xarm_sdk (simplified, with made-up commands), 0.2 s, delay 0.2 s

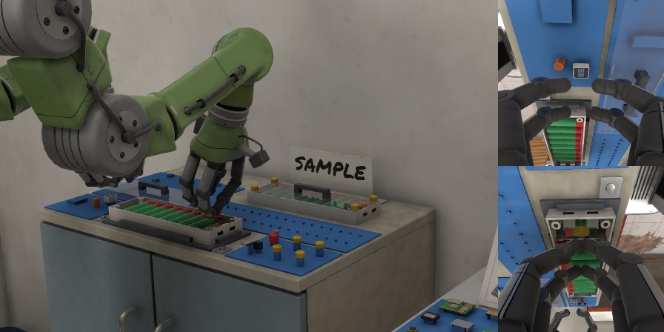R 402 -81 55, 0 35 -94, -100 1 0, 0, tips 18 -6 146, 18 7 147, -18 6 147, -18 -7 146. L 433 170 38, 0 -17 -98, 100 0 1, 21, tips 18 18 131, 18 -18 131, -18 -19 131, -18 18 130. Base. Camera -505 -939 427, 74 63 -24, 64 -77 -4
right.set_servo_cartesian([402.0, -81.0, 54.6, -180.0, 20.4, -90.3])
right.set_gripper_position(0)
right.move_thumb(18.4, -5.6, 146.4)
right.move_index(18.4, 6.8, 146.9)
right.move_middle(-18.4, 5.8, 146.7)
right.move_ring(-18.4, -6.7, 146.5)
left.set_servo_cartesian([432.9, 169.6, 38.3, 179.7, 10.0, 89.7])
left.set_gripper_position(139)
left.move_thumb(18.4, 18.4, 130.8)
left.move_index(18.4, -18.3, 130.8)
left.move_middle(-18.4, -18.8, 131.1)
left.move_ring(-18.4, 18.3, 130.4)
base.move(0.0, 0.0, 0.0)

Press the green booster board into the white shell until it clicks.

right.set_servo_cartesian([401.1, -82.3, 34.3, -179.9, 20.4, -90.3])
right.set_gripper_position(3)
right.move_thumb(18.4, -2.3, 144.6)
right.move_index(18.4, 2.8, 144.9)
right.move_middle(-18.4, 1.9, 144.8)
right.move_ring(-18.4, -1.7, 144.5)
left.set_servo_cartesian([432.9, 169.5, 19.9, 179.9, 10.0, 89.7])
left.set_gripper_position(136)
left.move_thumb(18.4, 17.7, 130.8)
left.move_index(18.4, -18.2, 130.7)
left.move_middle(-18.4, -18.6, 131.0)
left.move_ring(-18.4, 18.4, 130.4)
base.move(-0.1, 0.1, 0.0)
